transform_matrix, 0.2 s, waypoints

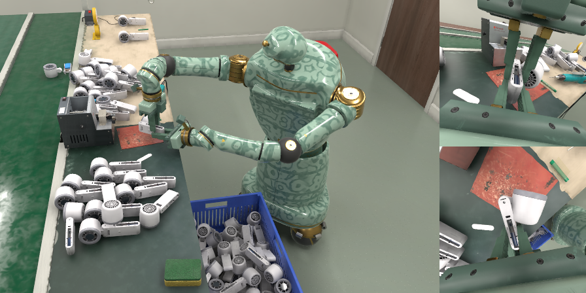R 634 -329 832, -1 1 -100, -99 -16 0, 19. L 633 -322 803, 16 -97 -20, -99 -16 -1, 19. Camera 1566 538 1685, -68 -42 -60, -55 84 3
right matrix: 0.158 -0.987 -0.006 0.634 -0.987 -0.158 0.005 -0.329 -0.006 0.005 -1.000 0.832; gripper: 0.019
left matrix: 0.022 -0.987 0.159 0.633 -0.195 -0.160 -0.968 -0.322 0.980 -0.010 -0.196 0.803; gripper: 0.019

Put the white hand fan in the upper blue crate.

right matrix: 0.158 -0.987 -0.007 0.634 -0.987 -0.158 0.005 -0.330 -0.006 0.006 -1.000 0.831; gripper: 0.059
left matrix: 0.024 -0.987 0.160 0.634 -0.194 -0.162 -0.967 -0.322 0.981 -0.008 -0.195 0.804; gripper: 0.000
